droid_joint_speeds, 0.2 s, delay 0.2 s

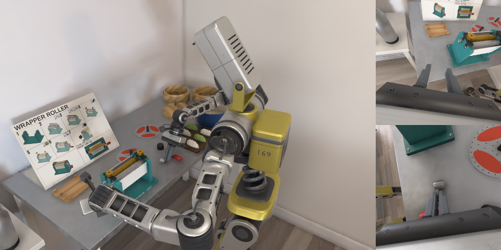R joints 55 48 -77 111 -106 57 -17, 403 -84 878, 10 50 -86, 97 -25 -3, 5. L joints 106 103 -110 110 -69 48 -39, 411 412 1020, 58 -41 -71, -58 -82 0, 36. Torso joints 454. Base. Camera -200 998 1794, 36 -78 -51, -91 -41 -1

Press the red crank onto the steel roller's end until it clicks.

[0.16, 0.01, 0.09, 0.02, 0.34, 0.18, -0.26, 1.00, 0.00, 0.00, 0.00, 0.00, 0.00, 0.00, 0.00, 0.67, 0.000, 0.000, 0.000, 0.00]
